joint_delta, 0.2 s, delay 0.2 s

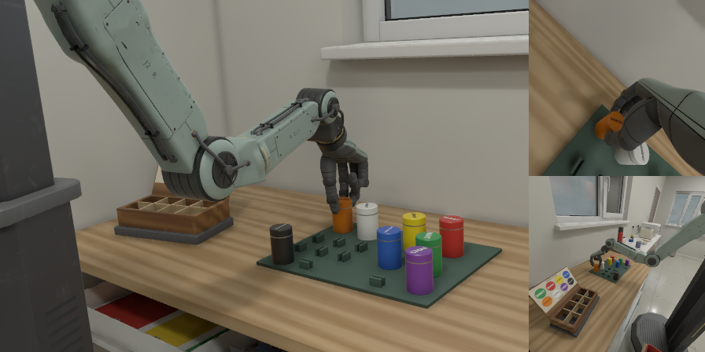R joints 11 26 78 3 -67 -4, 747 -106 876, 0 0 -100, 99 -13 0, 40, tips 19 24 149, 31 83 151, 8 82 150, -14 48 80. Torso joints 692. Base. Camera -542 -577 1274, 87 44 -23, 43 -90 -8

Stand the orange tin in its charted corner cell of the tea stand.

R500509545499446503483t501513498i499494498m500496498r500500495 B500500500
